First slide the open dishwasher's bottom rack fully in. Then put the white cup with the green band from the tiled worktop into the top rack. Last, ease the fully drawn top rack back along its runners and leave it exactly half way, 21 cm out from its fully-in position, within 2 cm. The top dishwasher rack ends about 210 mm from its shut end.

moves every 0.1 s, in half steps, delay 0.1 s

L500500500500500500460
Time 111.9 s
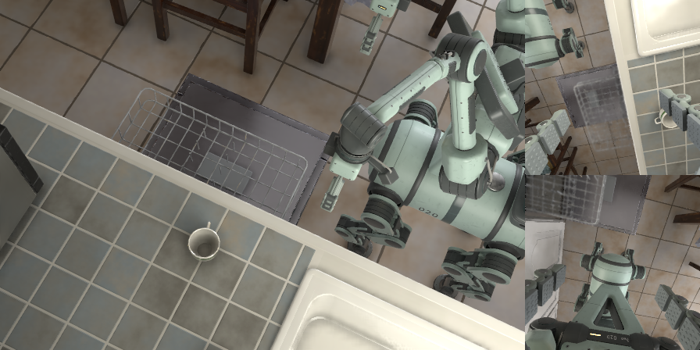C567 R579812471500600500542500591116e647773517 L553802376500600500458500409116e610773430

L493502499500500500460
L480504498497502500460
L454510497493504499500
L426516496489506501500
L395526495485510502460e440522487
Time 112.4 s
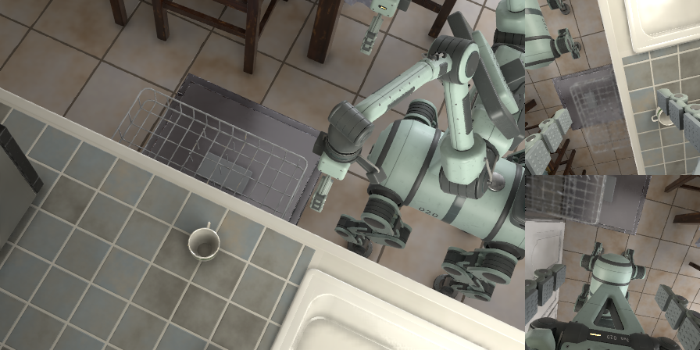C567 R579812471500600500542500591116e647773517 L546804375500600496456497410108e606774430

L372532497479514506460e430530486
L358534498472516510460e425538495
L353534501467518513460e428546503
L352534505464520516460e433552510
L353534509462520519460e437558514
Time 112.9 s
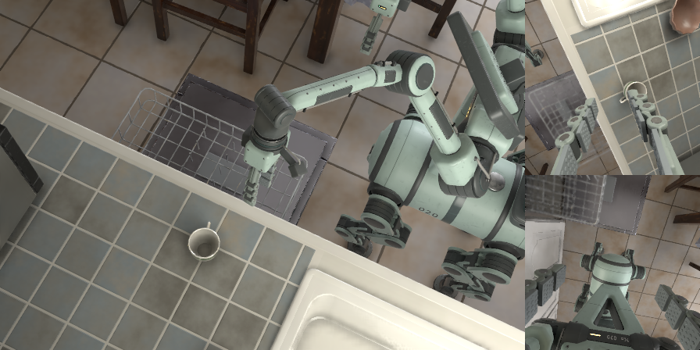C567 R579812471500600500542500591116e647773517 L509812374492596473445473421037e587784427

L353534512457522521470e442564521
L354534518453524520500e443570525
L356536525447526520500e450578533
L356538533443530522500
L365538544436532524500
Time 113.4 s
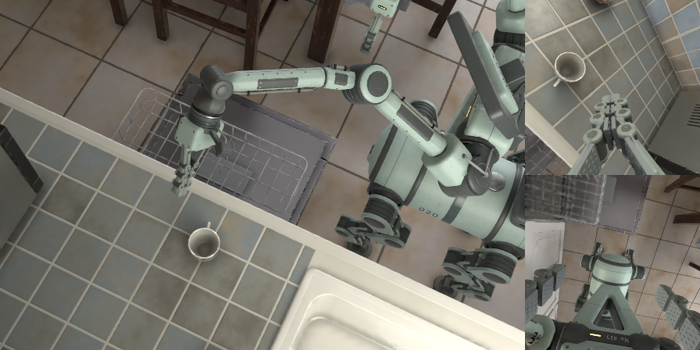C567 R579812471500600500542500591116e647773517 L470823378468573439438435455000e570802431

L377536552431532524500
L389534562428534522500
L402534568427536519500
L417536576427538516500
L432538584429540514500
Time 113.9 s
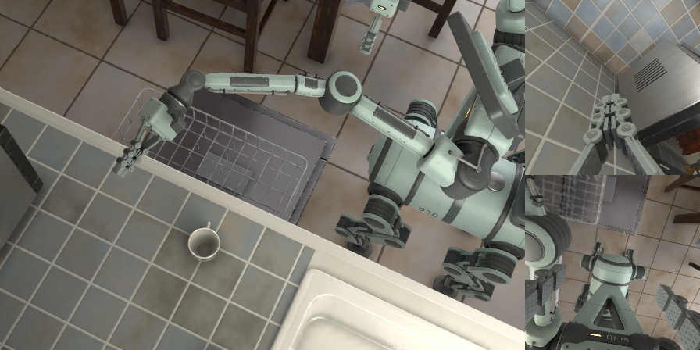C567 R579812471500600500542500591116e647773517 L439833393437518424448418524000e561833442

L445542590430540510500e507622522
L457544598428542506500e515622513
L471550605428542503500e520626504
L487556614429542499500e527632494
L500566618427540495500e531634480
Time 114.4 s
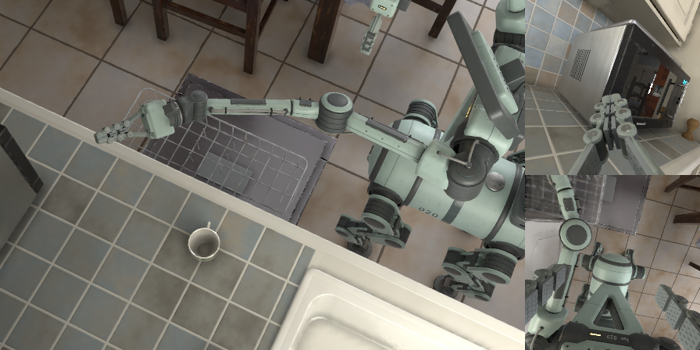C567 R579812471500600500542500591116e647773517 L426846419414473457473453584000e563866447

L513572621426538493500
L526580619425534495500
L536586617425532495500
L544594613426532496500
L552596610428534497500
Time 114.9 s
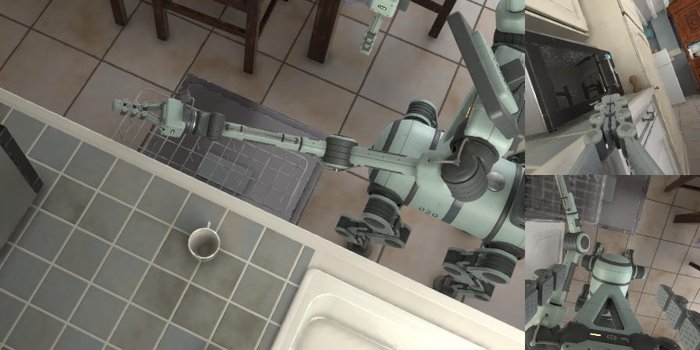C567 R579812471500600500542500591116e647773517 L432868450405469508502520598000e572900435

L559602605430536494500
L566606601433536494500e499534377
L573610596436534491500e491512386
L576608589438534485500e481490395
L581610577439532481500e473474410
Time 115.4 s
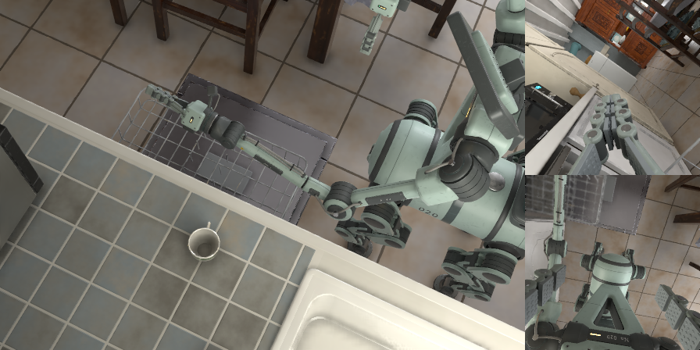C567 R579812471500600500542500591116e647773517 L448897476413495549531571563000e574914406

L588612572440530477500
L595614562439528473500
L600612553437526471500
L605608542434522472500e472466502
L610606533430520473500
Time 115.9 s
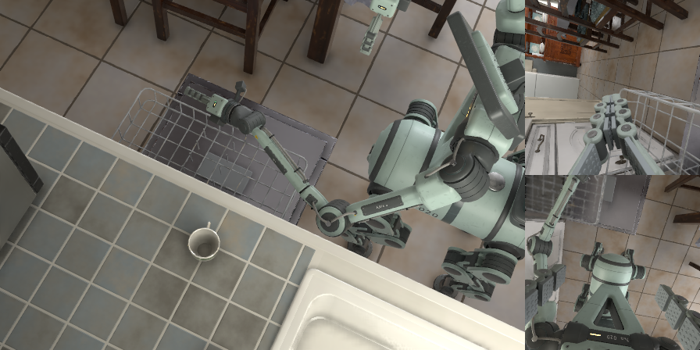C567 R579812471500600500542500591116e647773517 L473928492431546556559580507000e569907392

L612602519426518478500
L617600510425516479500
L616596498424512486500e497496567
L616594490425510495500e507502573
L605582483431508503500e517510571
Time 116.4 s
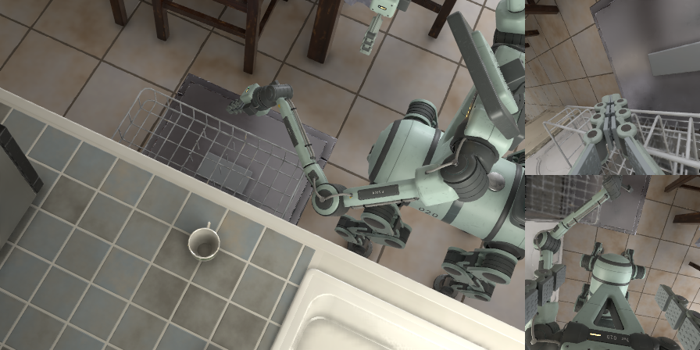C567 R579812471500600500542500591116e647773517 L503957494448584517569553451000e566904403

L591568482441506507500e524514564
L566548486458504505500e521514548
L543528493475504504500e515510532
L523512499487502502500
L508502499494500500500
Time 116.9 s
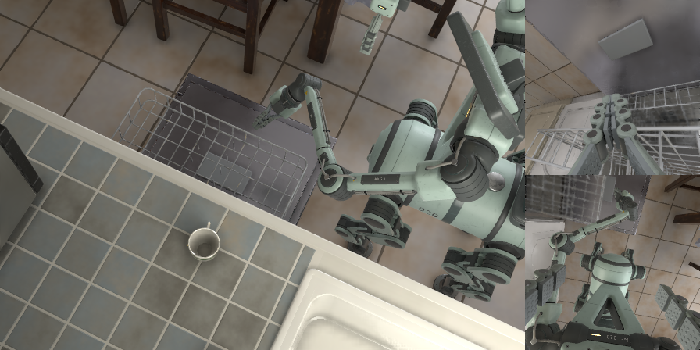C567 R579812471500600500542500591116e647773517 L522971490444581484565531430000e571908417

hold
hold
L500500503
R500506500e500506500 L500506503e500506500
R500520500e500520500 L500520500e499520499
R500536500e500536500 L500536500e500536497
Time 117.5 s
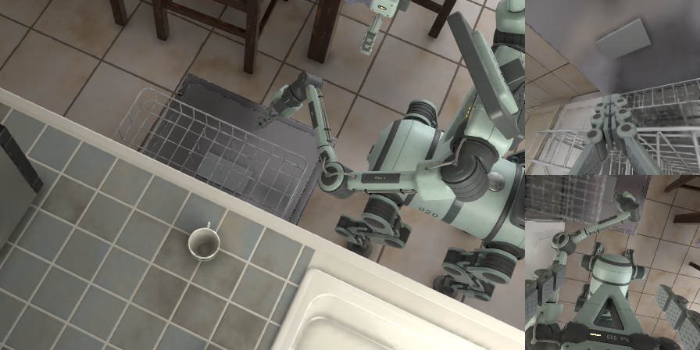C567 R579812471500600500542500591116e647773517 L522971491444581483565530430000e571908418

R500546500e499544501 L500546500e501544499
R500546500e499544501 L500546500e501544499
R500538500e500540497 L500538500e499540499
R500524500e500528497 L500524500e497528497
hold
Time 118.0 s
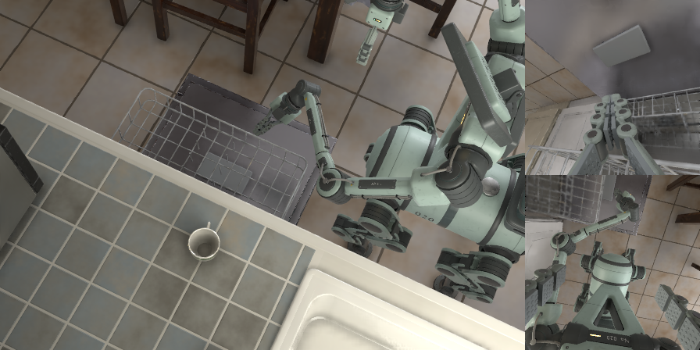C567 R579823471500600500542500591116e647784517 L522983490444581483565530430000e571919418

hold
hold
hold
hold
L504508493496500502500
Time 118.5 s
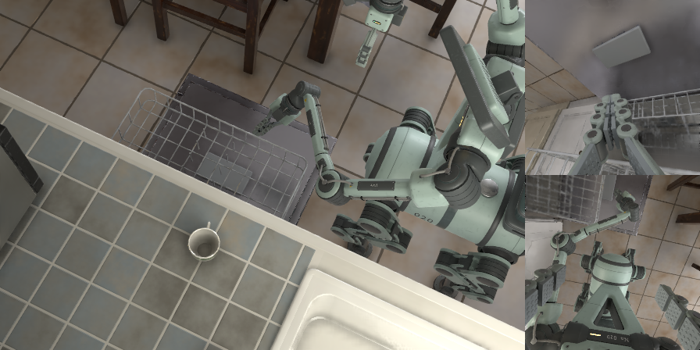C567 R579824471500600500542500591116e647786517 L522984490444581483565530430000e571920418

L506518481489502506500
L510534464478504513500
L515548447470506519500
L519564424460508524500
L520572408454512528500
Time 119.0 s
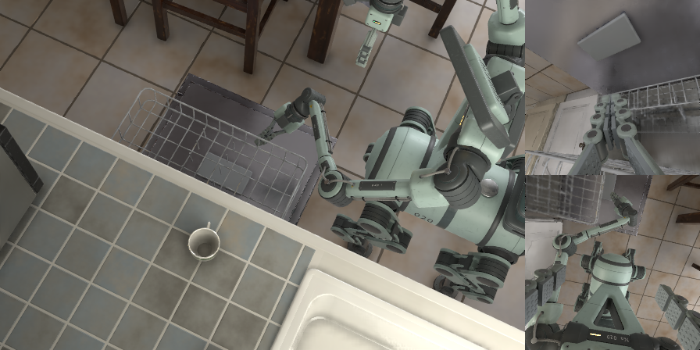C567 R579824471500600500542500591116e647786517 L525991483437572473560524424000e574923418

L512576399454514528500e531532490
L502574392456514523500e527528484
L489568389463512515500e522524475
L479562388468510509500e518520471
L467556383472506502500e511514467
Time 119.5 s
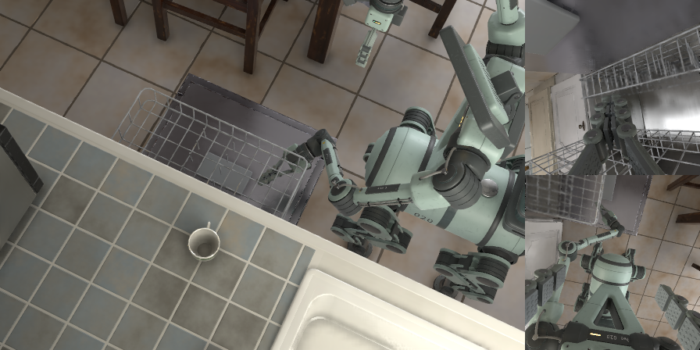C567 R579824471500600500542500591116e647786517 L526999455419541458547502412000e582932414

L459548384476502497500e506508466
L453540387481500494500e501504463
L451534393487498491500e495500463
L456522405493496493500e491496465
L461512420496498496500e489494467
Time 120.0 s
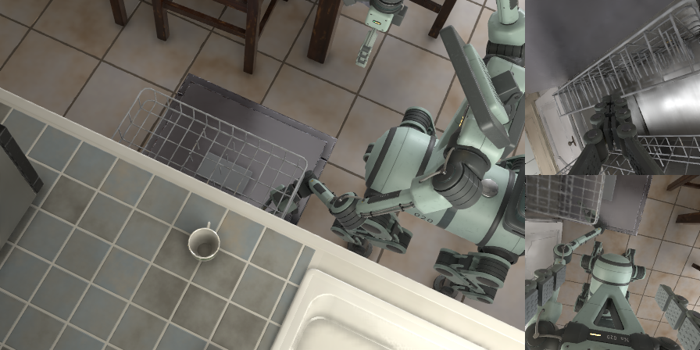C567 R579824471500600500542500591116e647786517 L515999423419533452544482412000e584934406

L466506430497498497500e489492467
L466500430e488490465
L466498433e488490465
L466498430e489490467
L466500430499500499500e490492469
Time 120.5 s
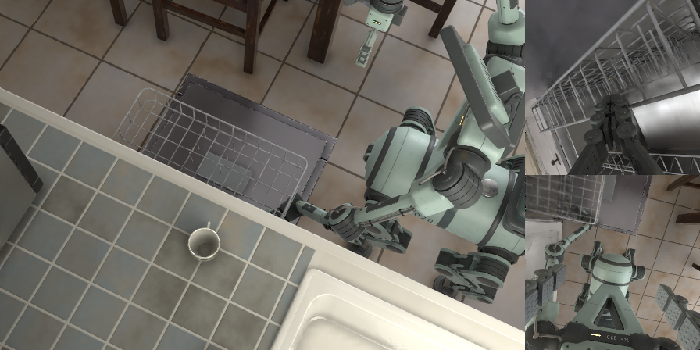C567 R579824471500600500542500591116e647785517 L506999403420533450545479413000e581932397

L466500433
L466498433500498497500
L467498431
L467500431
L472500438500500497500
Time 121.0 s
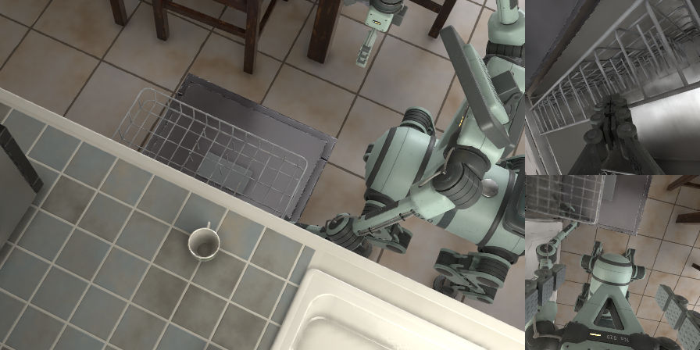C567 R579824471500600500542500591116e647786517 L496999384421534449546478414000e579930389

L477500453
L485498468501500499500
L495500488
hold
L495500490
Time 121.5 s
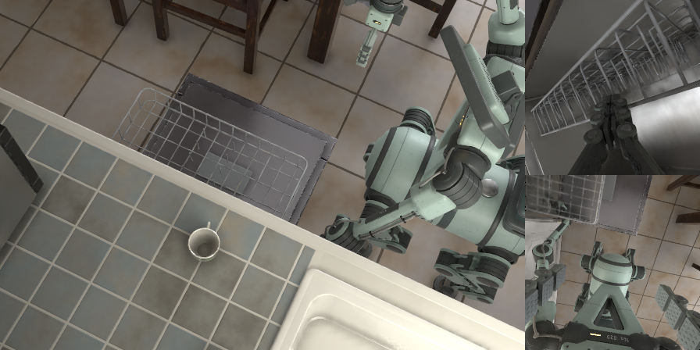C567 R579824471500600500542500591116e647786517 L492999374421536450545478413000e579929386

hold
hold
L503498505500498500540
L513498522499500499540
L529498558494504498540e495496506
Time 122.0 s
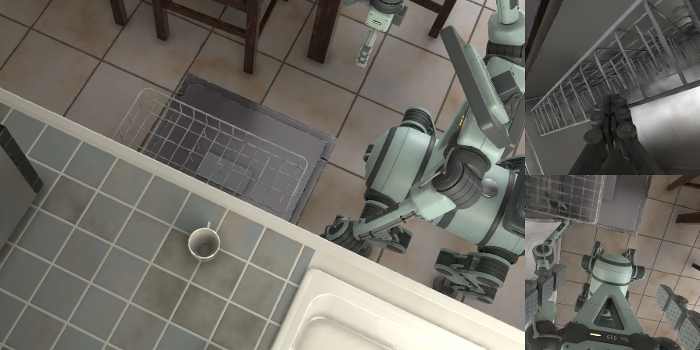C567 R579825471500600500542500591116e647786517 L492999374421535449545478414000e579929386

L541498584488510495540e495498514
L552502607484518488540e495500517
L560502620479522484540e497502521
L563502628479526481540e497502527
L562500626478528480540e496500531
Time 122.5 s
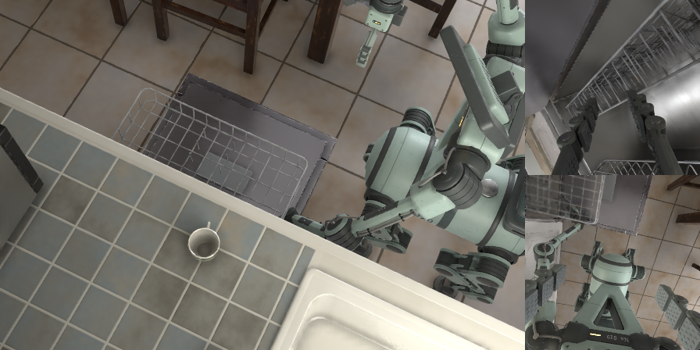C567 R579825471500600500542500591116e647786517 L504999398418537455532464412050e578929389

L562494624476530479540e495498533
L565492626476532479538e495498536
L562486626476534479500e491496540
L563482625473534479500e490494545
L560474625472536481500e489490549
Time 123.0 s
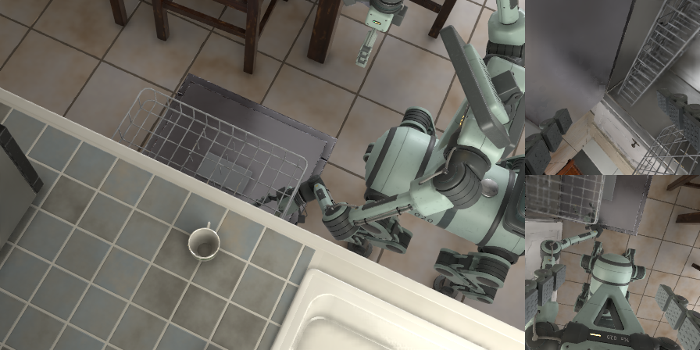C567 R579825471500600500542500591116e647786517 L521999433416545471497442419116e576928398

L559468624472538481500e488484550
L554454620468540482500e483476552
L550442616464540484500e481468552
L539424604461540487500e473458551
L530404590460542491500e465446546
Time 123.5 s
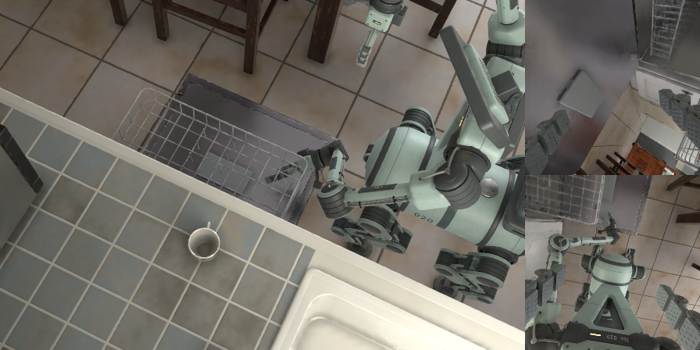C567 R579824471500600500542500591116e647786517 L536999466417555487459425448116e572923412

L516386570460540494500e457432534
L502374552460536497500e452420524
L489366533460534500500e450408512
L481364518460534502500e452402503
L473362503459532504500e455396490
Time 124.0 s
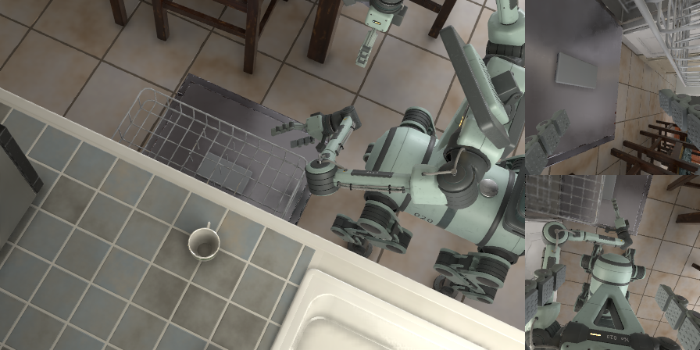C567 R579825471500600500542500591116e647786517 L540979484418556496444417498116e559902420

L468364491459530504500e461390481
L463364475459526507500e467386474
L460368464459524507500e475388462
L454376452457520507500e481392449
L449380439457518507500e492394442
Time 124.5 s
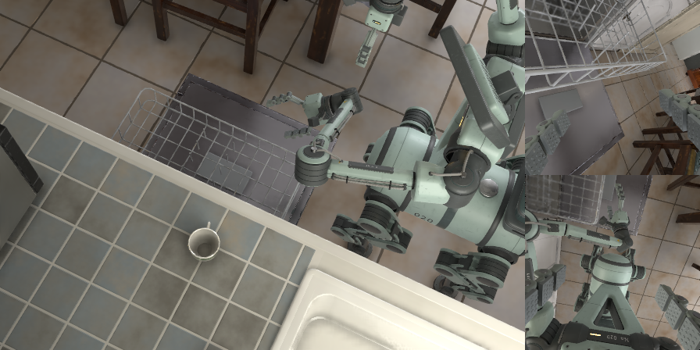C567 R579825471500600500542500591116e647786517 L532942481415553499453424545116e549872413

L449388428455514506500e500398436
L448392420455508506500e507406429
L449396412458504503500e517414427
L450400408459500501500
L453404405462496498500
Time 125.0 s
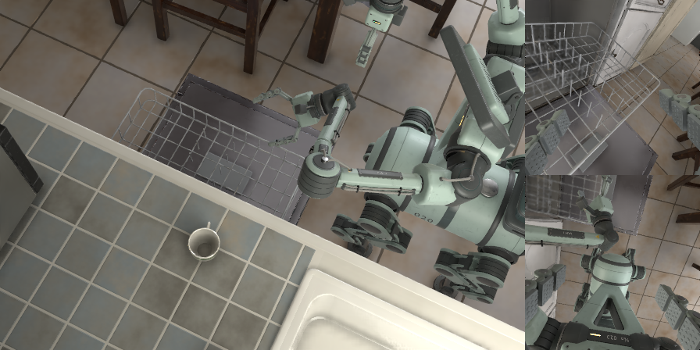C567 R579825471500600500542500591116e647786517 L519912461413548490463450578116e550845394

L456406402466492496500
L457408398470490492500
L459410395472490489500e543458415
L464414393477490487500e546468418
L466416393481488486500e545482419
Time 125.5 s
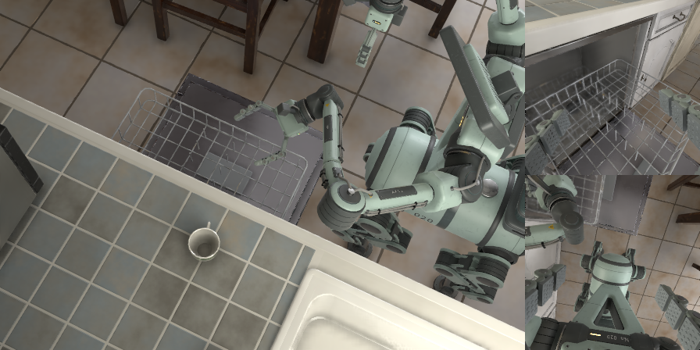C567 R579824471500600500542500591116e647786517 L508886433417547471457479588116e560830370

L468420389486488482500e546494421
L470422386492488482500e548502422
L474428381496490480500e548512425
L478436379503492479500e547522429
L481442376507492480500e543528436
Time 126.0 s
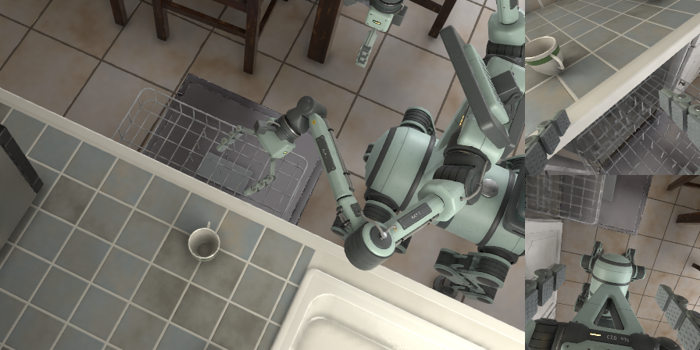C567 R579824471500600500542500591116e647786517 L500864402429557458447497585116e574829348

L485448380510494480500e538528448
L491456396509496481500
L495466415506496487500
L498478442504496493500
L499488465501498496500
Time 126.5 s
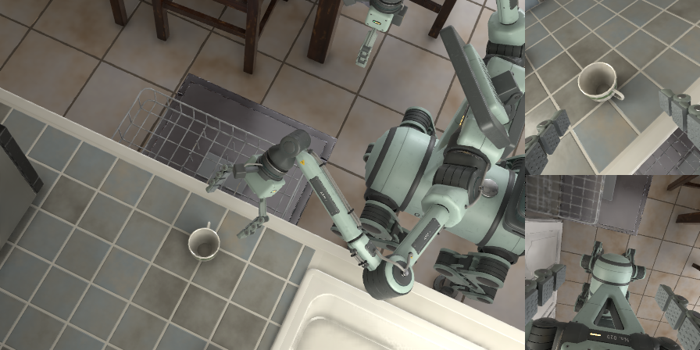C567 R579824471500600500542500591116e647786517 L497851372443573462444500583116e583836335

L499494486501498499500
L500498497500498500500
hold
hold
L491510495
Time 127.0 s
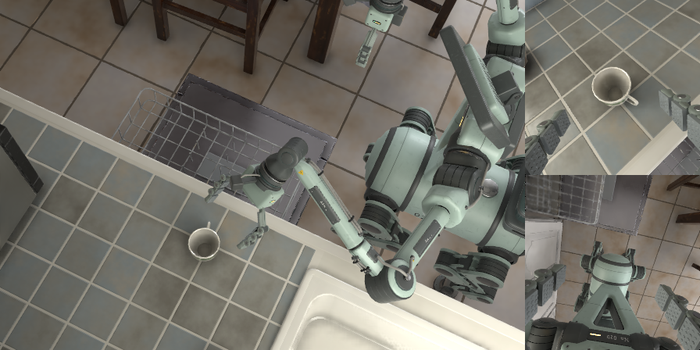C567 R579824471500600500542500591116e647786517 L497850367445575462443500582116e584837334

L482524487
L472540478
L464552471
L460556470
L461554471
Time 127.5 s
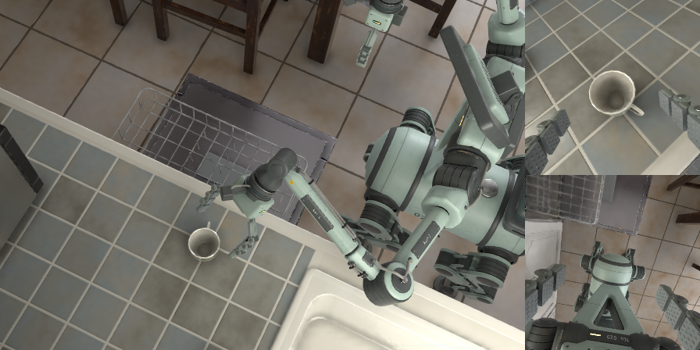C567 R579824471500600500542500591116e647786517 L491857363446575462442500582116e584841333

L470540479
L481526488
L491512495
hold
hold
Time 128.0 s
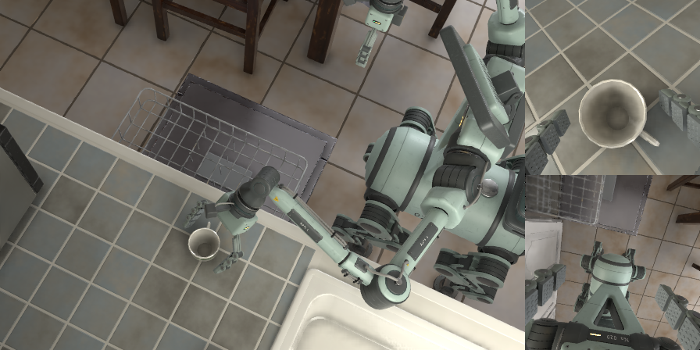C567 R579824471500600500542500591116e647786517 L484867358446575462442500582116e583845332

hold
L500500500500500500460
L500500500500500500460
L500500500500500500460
L500500500500500500460
L500500500500500500460
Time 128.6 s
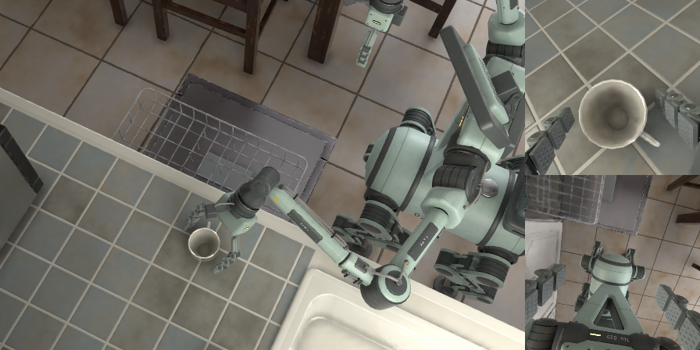C567 R579824471500600500542500591116e647786517 L484867358445574462442500582101e583845332

L500500500500500500464
hold
hold
hold
hold
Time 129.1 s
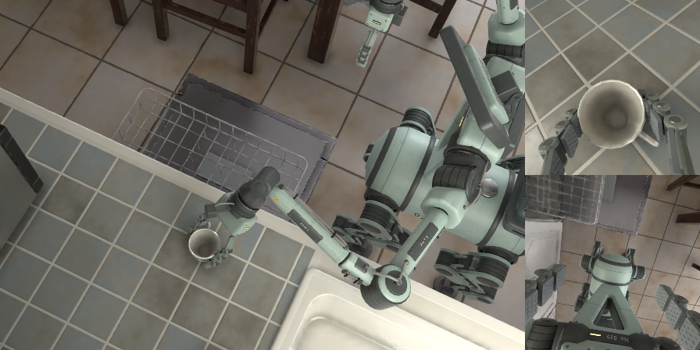C567 R579824471500600500542500591116e647786517 L484867358445574462442500582068e583845332

L500494500
L501482499
L501460501
L503438505
L509428524
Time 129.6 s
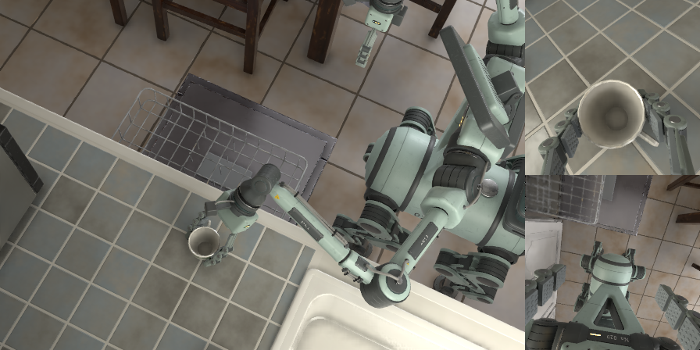C567 R579824471500600500542500591116e647786517 L484861358445575462442500582068e583843333

L516432551
L521450579
L525472602500502500500
L528492613e479460542
L530508614500502500500e479462545
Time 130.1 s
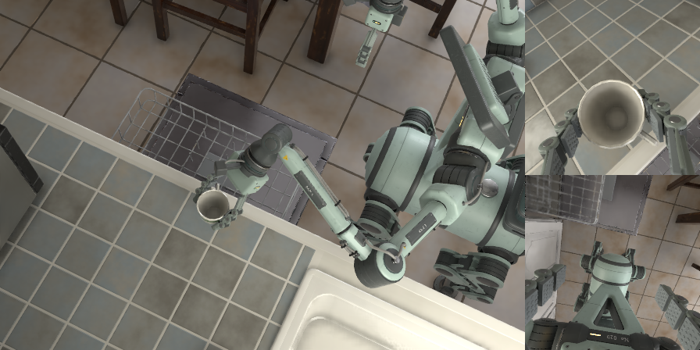C567 R579824471500600500542500591116e647786517 L489848378445574462443500582068e578833341

L532522611e477470547
L532536609e475478550
L530548602501498499500e472482553
L531562594501494499500e469488556
L531578580501488499500e468498554
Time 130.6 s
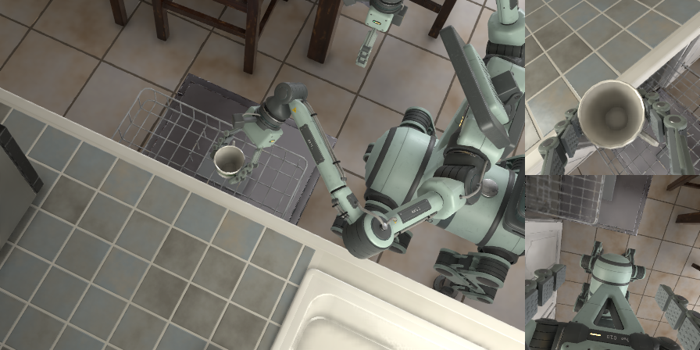C567 R579824471500600500542500591116e647786517 L498857407445574461442500582068e571825355

L529592563500482500500e465508555
L529604549500478500500e466514553
L528608538501476499500e466522550
L526610528503476500500e467532546
L524614521503474500500e469538544
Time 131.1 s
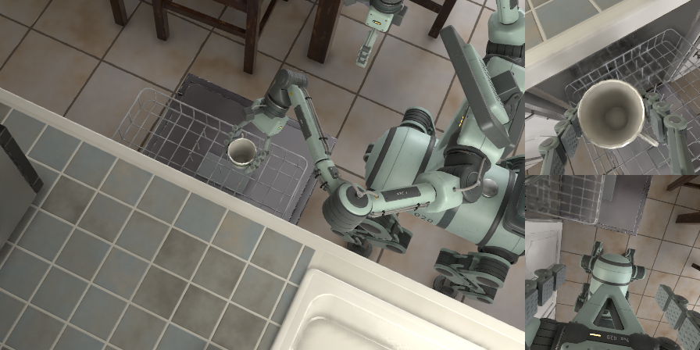C567 R579824471500600500542500591116e647786517 L506884422454574451427500569068e561827371

L524616516501474499500e470542546
L523614513500476500500e472546544
L522614509500478500500e474552541
L520614507501480499500e477556538
L514604505501482499500e482552532
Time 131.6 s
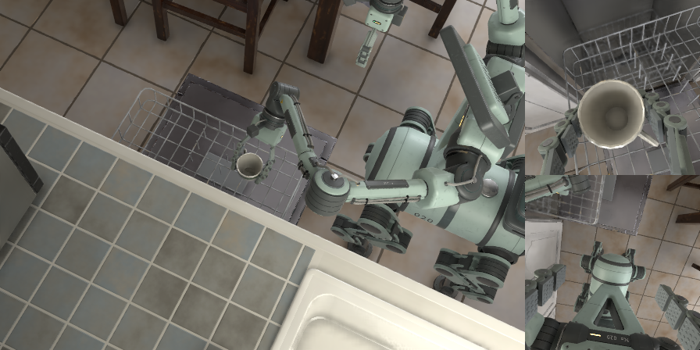C567 R579825471500600500542500591116e647786517 L512917426467574442413500550068e553840384

L510586504501488501500e487544526
L507564501501492501500e492532515
L504540501
L501518501
hold
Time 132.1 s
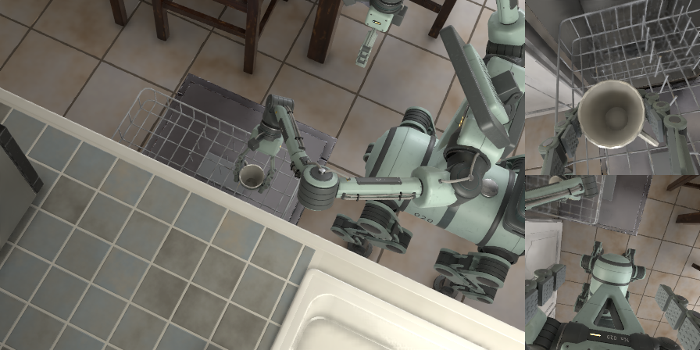C567 R579824471500600500542500591116e647786517 L514935427472574439409500542068e549851390

L500500500
hold
hold
L500510500
L500524500
L501544499
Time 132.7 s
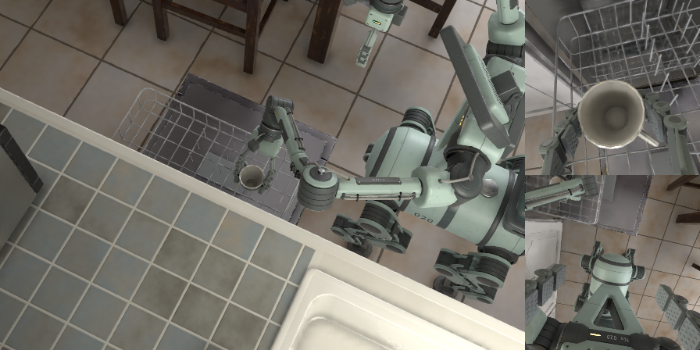C567 R579824471500600500542500591116e647786517 L514937427472574439409500542068e549852391

L501558499
L500564500
L499564501
L499562501e498530517
L500560500e497526519
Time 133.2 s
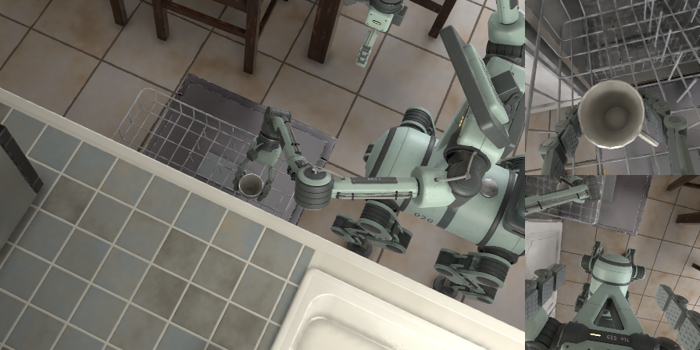C567 R579824471500600500542500591116e647786517 L514954426472574439409500542068e548861394

L501546501e501522511
L500528500
L499512501
hold
R497500500
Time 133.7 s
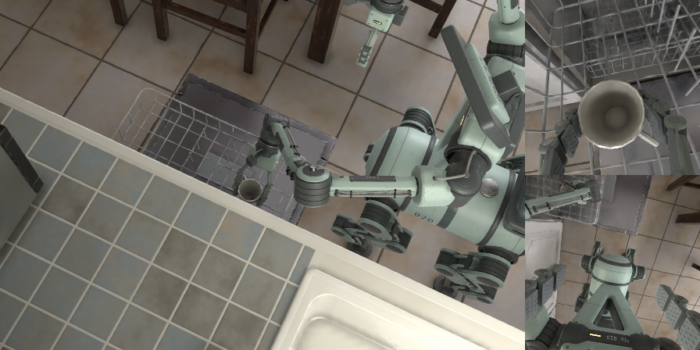C567 R579824471500600500542500591116e647785517 L514962427472574439409500542068e548866398

hold
L501508501501500499535
hold
hold
hold
hold
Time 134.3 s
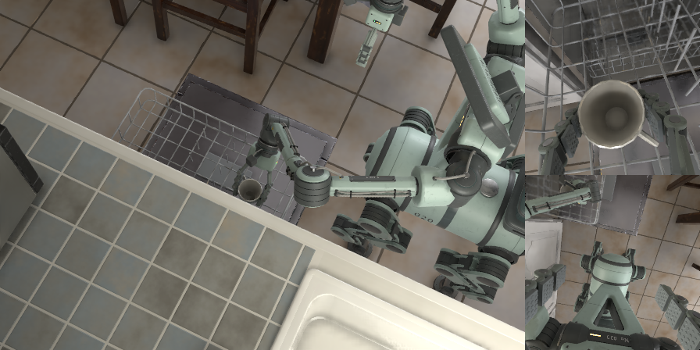C567 R579824471500600500542500591116e647785517 L514962427472574439409500542070e548866398

hold
hold
hold
L500498500
L503486505
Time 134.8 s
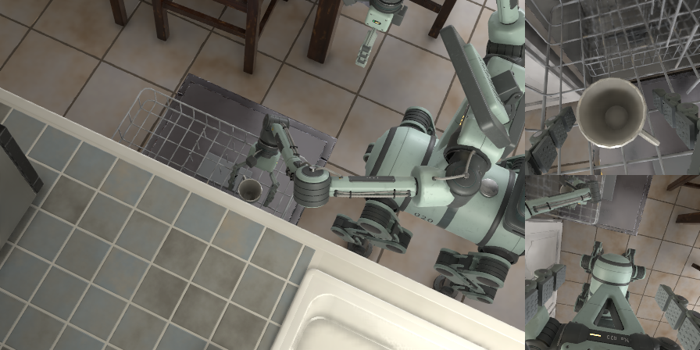C567 R579824471500600500542500591116e647785517 L514963427472575439409500542104e548867397

L508472512
L511452521
L513434528
L516424536
L518424540e503458518
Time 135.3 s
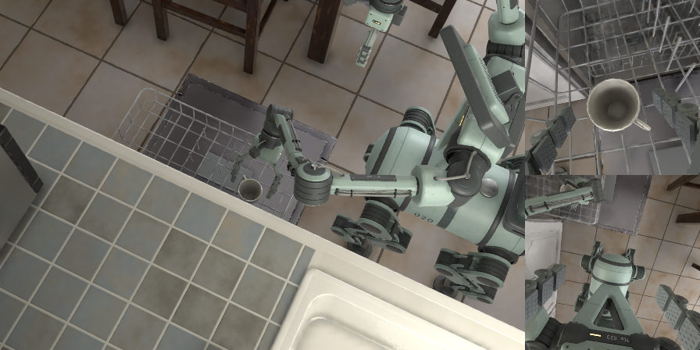C567 R579824471500600500542500591116e647785517 L516953431472575440409500542104e548861397

L523432555
L530446575501500499500
L537474597501502496500
L543502615501502496500e512518601
L544530622503500497500e520532614
